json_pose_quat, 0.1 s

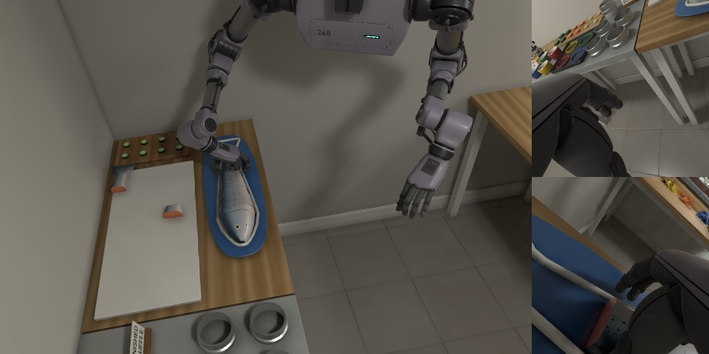R 136 -379 33, 1 1 -100, -53 85 0, 82, tips 15 -3 125, 25 94 126, 5 93 125, -11 40 64, -27 38 57. L 219 235 149, 0 0 -100, -90 44 0, 96, tips 15 12 123, 26 -105 124, 5 -106 125, -16 -106 122, -40 -102 103. Base. Camera 1115 200 1027, -67 -31 -68, -35 93 -8
{"right": {"position": [0.136, -0.379, 0.033], "rotation": [0.005, -0.273, 0.962, 0.002], "gripper": 0.082, "thumb": [0.015, -0.003, 0.125], "index": [0.025, 0.094, 0.126], "middle": [0.005, 0.093, 0.125], "ring": [-0.011, 0.040, 0.064], "little": [-0.027, 0.038, 0.057]}, "left": {"position": [0.219, 0.235, 0.149], "rotation": [0.000, -0.531, 0.847, 0.000], "gripper": 0.096, "thumb": [0.015, 0.012, 0.123], "index": [0.026, -0.105, 0.124], "middle": [0.005, -0.106, 0.125], "ring": [-0.016, -0.106, 0.122], "little": [-0.040, -0.102, 0.103]}, "base": [0.000, 0.000, 0.000]}

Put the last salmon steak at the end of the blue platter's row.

{"right": {"position": [0.136, -0.379, 0.036], "gripper": 0.079, "thumb": [0.015, -0.001, 0.125], "index": [0.024, 0.094, 0.126], "ring": [-0.011, 0.041, 0.066], "little": [-0.027, 0.038, 0.059]}, "left": {"position": [0.220, 0.235, 0.149]}}
